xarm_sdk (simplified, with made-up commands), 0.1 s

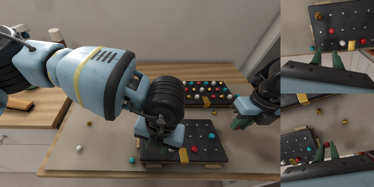R 407 -330 92, 0 0 -100, 0 -100 0, 18. L 335 -45 93, -1 0 -100, -33 -94 0, 34. Base. Head 0 46. Camera 184 0 477, 70 0 -72, 0 -100 0
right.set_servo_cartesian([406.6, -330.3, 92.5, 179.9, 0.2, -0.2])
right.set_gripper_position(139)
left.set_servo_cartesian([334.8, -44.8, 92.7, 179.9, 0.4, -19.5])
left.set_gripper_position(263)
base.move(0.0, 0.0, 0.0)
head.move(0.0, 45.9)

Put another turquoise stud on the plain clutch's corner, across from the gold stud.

right.set_servo_cartesian([401.6, -294.1, 92.5, 180.1, 0.3, -0.2])
right.set_gripper_position(0)
left.set_servo_cartesian([329.8, -18.7, 92.3, 179.9, 0.3, -27.6])
